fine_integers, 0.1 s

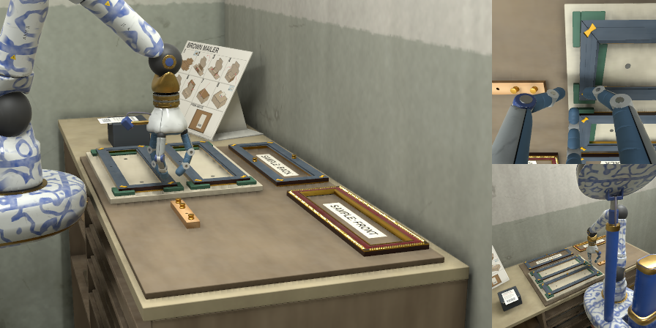R 404 -89 79, 0 0 -100, 51 86 0, 33, tips 0 -24 147, 21 12 147, -21 12 147. Base. Camera 26 -1866 554, 29 92 -25, 95 -30 0
40367,-8880,7902,-8342,-30268,23,3301,0,-2435,14656,2124,1234,14671,-2139,1217,14652,0,0,0

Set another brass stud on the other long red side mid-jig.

40375,-8878,7882,-8356,-30266,22,3328,0,-2436,14679,2130,1249,14666,-2163,1242,14644,10,-1528,-19
